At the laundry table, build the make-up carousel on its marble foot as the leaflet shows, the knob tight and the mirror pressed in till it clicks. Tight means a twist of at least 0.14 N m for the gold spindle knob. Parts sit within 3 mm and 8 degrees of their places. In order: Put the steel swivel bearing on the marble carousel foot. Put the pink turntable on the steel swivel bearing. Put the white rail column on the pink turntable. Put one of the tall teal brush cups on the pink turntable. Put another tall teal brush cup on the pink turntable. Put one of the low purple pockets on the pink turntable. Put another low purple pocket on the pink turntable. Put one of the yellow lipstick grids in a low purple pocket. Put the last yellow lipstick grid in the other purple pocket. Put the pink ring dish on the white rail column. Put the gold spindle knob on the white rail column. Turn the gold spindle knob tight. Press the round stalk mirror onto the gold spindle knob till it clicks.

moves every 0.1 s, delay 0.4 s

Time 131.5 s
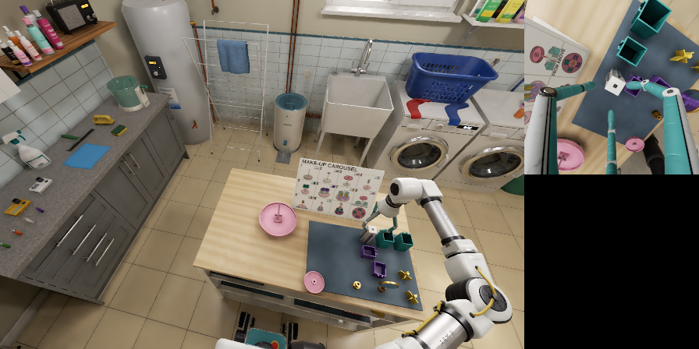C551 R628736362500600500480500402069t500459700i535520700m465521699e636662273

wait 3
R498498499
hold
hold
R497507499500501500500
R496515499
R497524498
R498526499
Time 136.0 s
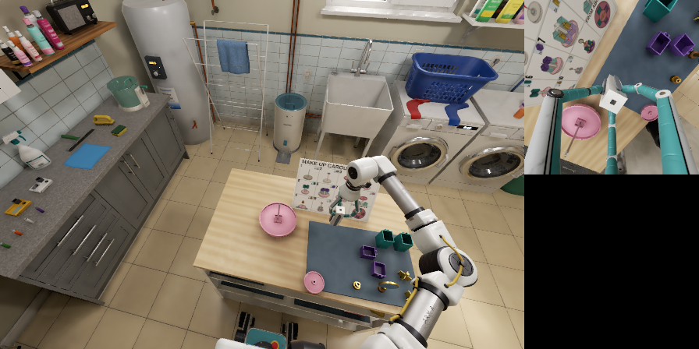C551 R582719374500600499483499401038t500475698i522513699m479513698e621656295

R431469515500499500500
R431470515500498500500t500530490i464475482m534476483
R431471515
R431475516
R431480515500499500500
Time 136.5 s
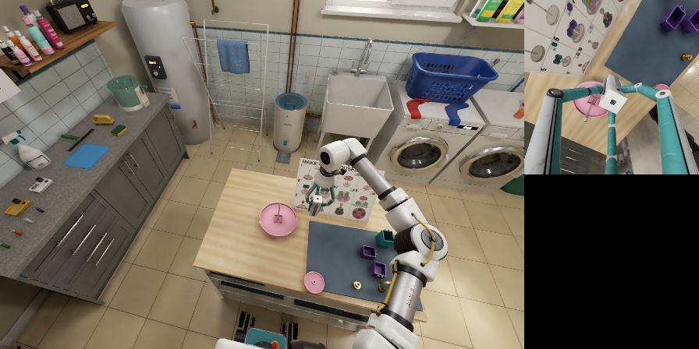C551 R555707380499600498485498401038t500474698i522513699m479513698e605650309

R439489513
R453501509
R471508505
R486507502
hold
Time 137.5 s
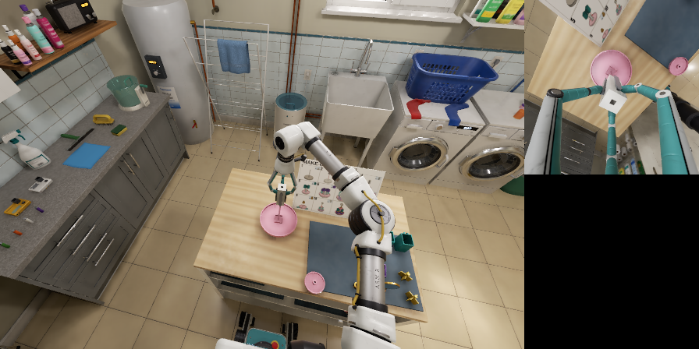C551 R522701388499600497487497401037t500474698i522513698m479513698e578645322

R499511497501500499500
R499514497
R498513498
R498512498
R498514498
R499522498i465473482
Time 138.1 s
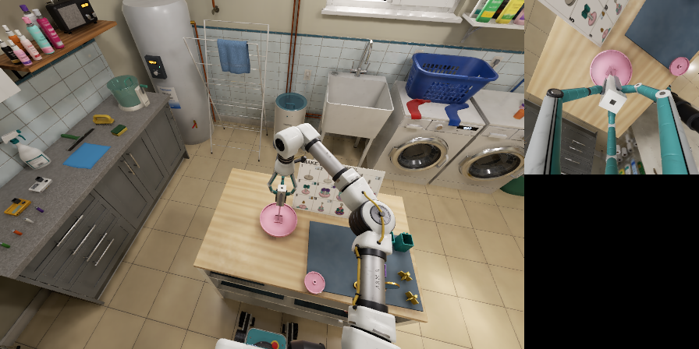C551 R522703388499600498487498401037t500474698i522513698m479513698e579646322

R499532499
R499541499
R499546499
R499549499501500500500
R499550499
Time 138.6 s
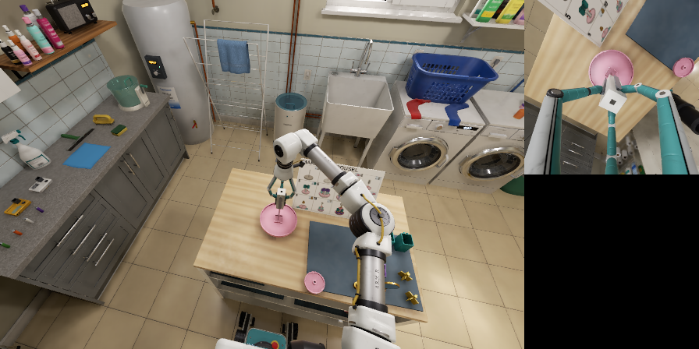C551 R522711388500600498487498401037t500474698i522512698m479513698e580650322

R499548498
R498544499
R498535499
R498526499
R499519499
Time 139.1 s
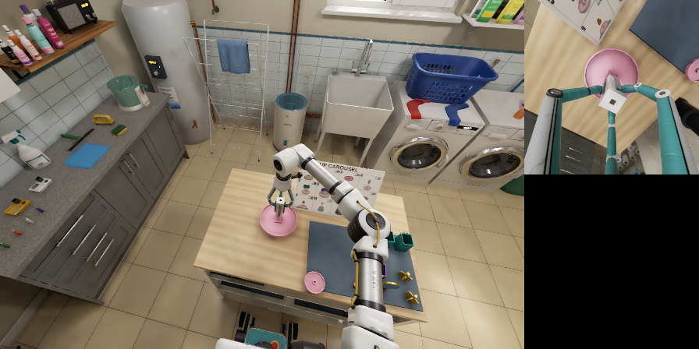C551 R522729388500600499487499401037t500474698i522512698m479513698e581658322

R499514499t500531490i464473481m534474483
R499509499
hold
hold
Rt500524493i472479488m526480489
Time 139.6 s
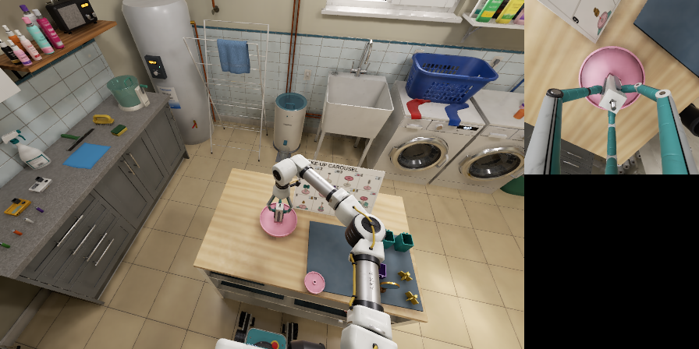C551 R522742388500600499487499401037t500474698i522512698m479513698e581666322

Rt500508498i490493497m509493497
Rt500499500i501500500m499500500
R499500499t500499500i501501500m499501500
Rt500499500i501500500m499501500
Rt500498500i501500500m498500500
Rt500494500i506503500m494503500
Rt500488501i511506501m489506501
Rt500492501m490505501
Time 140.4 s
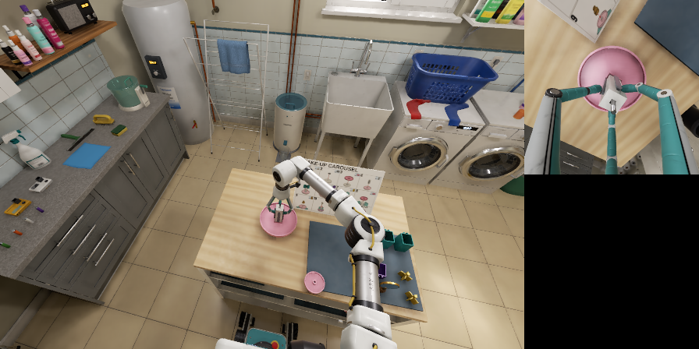C551 R522744388500600499487499401043t500472698i524514699m477514698e581667322

R498498499i505503501m495503501
R498497499
R498488499
R499478499
R499468499
R500462499
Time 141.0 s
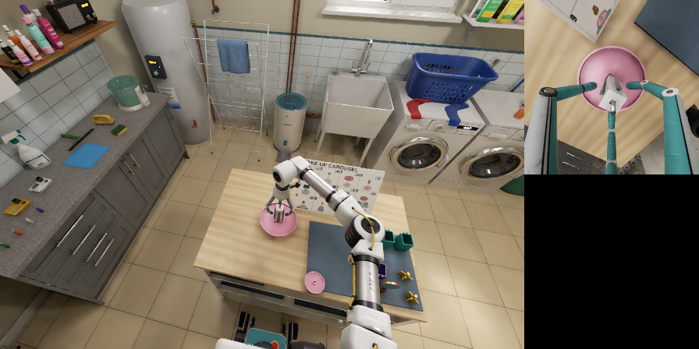C551 R522744388500600499487499401066t500461699i534520700m466520699e581667322

R506456497
R514452495
R530455490
R546463486t500502500i498499500m502499500
R560477482t500508500i493496500m507496500
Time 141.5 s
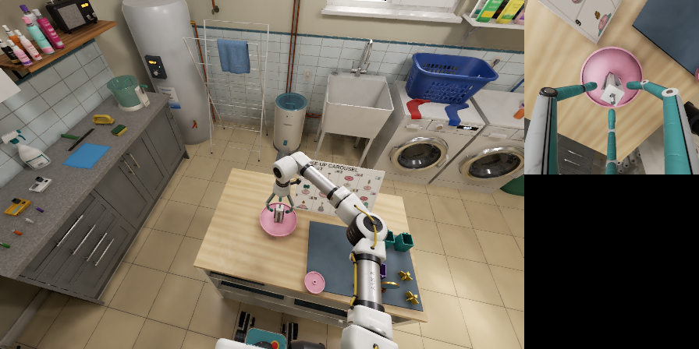C551 R522736388500600499487499401066t500461699i534520700m466520699e582663322

R566489480499501500500t500512500i489494500m510494500
R568498479t500512500i489494500m510494500
R568504479t500512500i489494500m510494500
R568508480500501499500t500504499i495497498m505497499
R568511480t500516495i479488492m521488493
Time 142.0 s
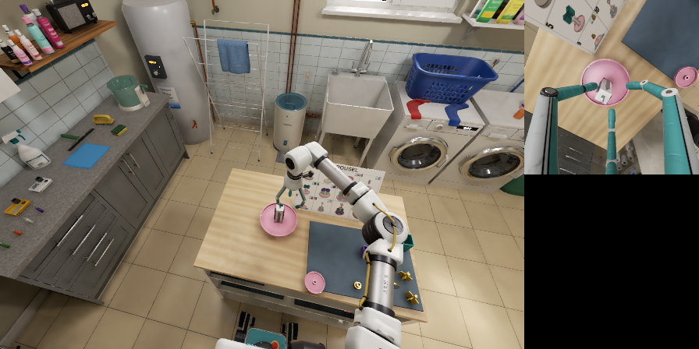C551 R535720384500600499487499401060t500464699i532519700m468519700e593655317

R567512480t500503500i497498500m502498500
R567513479t500507499i491495498m509494498
R567512479t500518494i479488491m521488491
R567512479500501500500t500497502i505503502m496503502
R567512480
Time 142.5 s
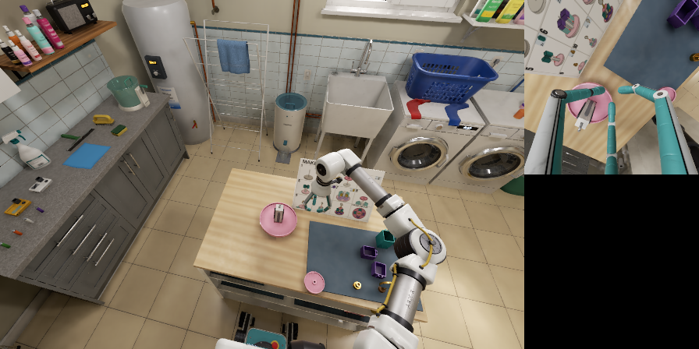C551 R565722376500600500485500401012t500486697i510506695m490506696e616658301

R568512480t500489504
R568512480
R568512480
R567512479500501499500e519500467
R567512479
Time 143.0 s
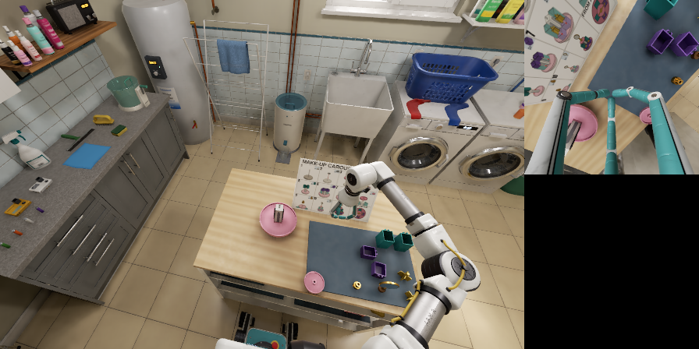C551 R590727369500600499485499401014t500485699i511507698m489507698e627660288

R567511480
R568512479
R568512480
R568512480500501500500
R567512480
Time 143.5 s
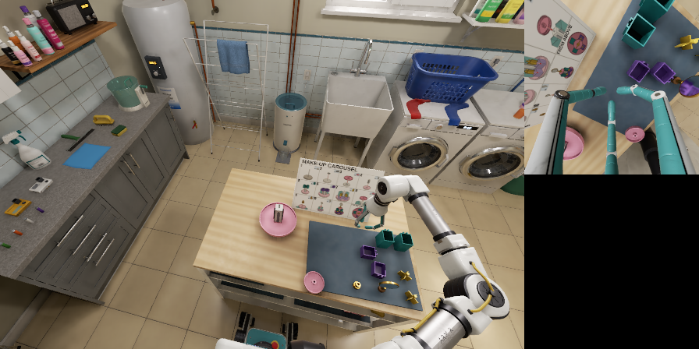C551 R620733360500600500484499401024t500481700i516509699m484509700e637661272

R567514479
R565515480501501499500
R562516481
R550516484
R536516488
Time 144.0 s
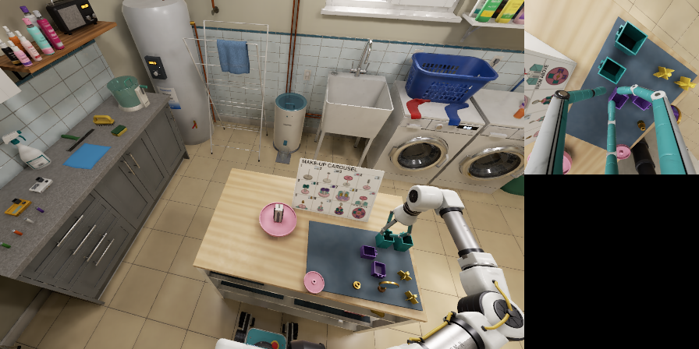C551 R645738354499600499483499401024t500481700i516509699m484509700e640662265

R520511493
R509505496
hold
hold
R498498499
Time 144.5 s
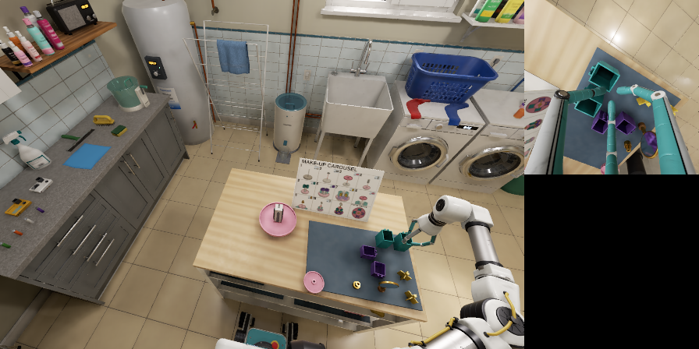C551 R669745347499600500482500402024t500481700i516509699m484509700e640665262

hold
R498503499
R497513499500501500500
R497521499
R497523499
R498519499t500506500i496498500m504497500
